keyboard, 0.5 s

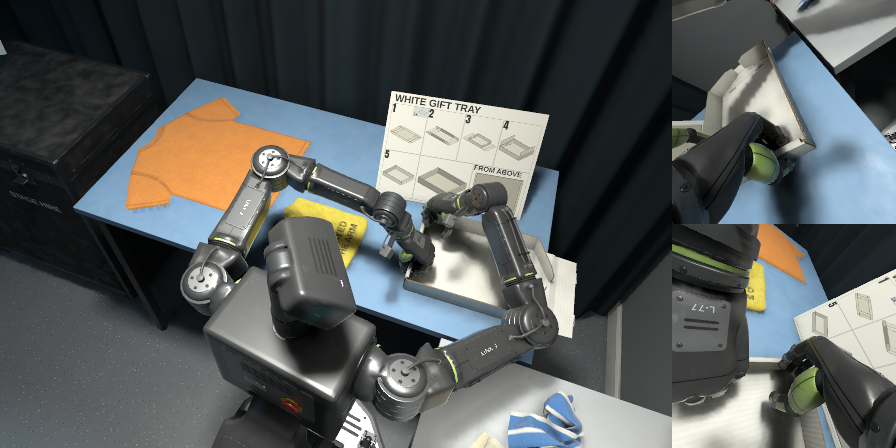R 280 1024 818, 1 100 -3, -63 3 78, 38, tips 15 20 124, 21 73 126, 4 73 125, -13 74 122, -28 75 109. L 208 1070 713, -12 99 4, -96 -13 24, 5, tips 16 -36 123, 23 -54 124, 4 -57 124, -12 -58 119, -26 -57 108. Base. Camera 1892, 1 78 63, 100 -1 0

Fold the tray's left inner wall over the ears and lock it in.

R> a1 f15 index 0 1 0 L> x5 index 0 1 0
